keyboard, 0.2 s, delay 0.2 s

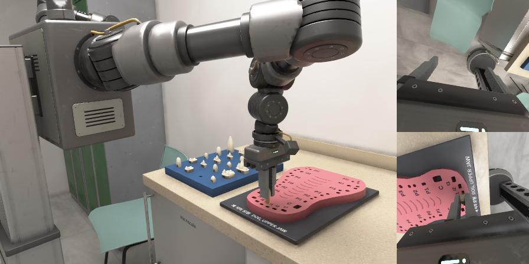R 151 325 707, 0 100 0, -80 0 -60, 11. L -360 132 1416, 0 100 0, 65 0 -76, 110. Base. Camera 400, -1 23 97, 100 5 0

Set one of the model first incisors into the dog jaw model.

R> f10 s1 x11
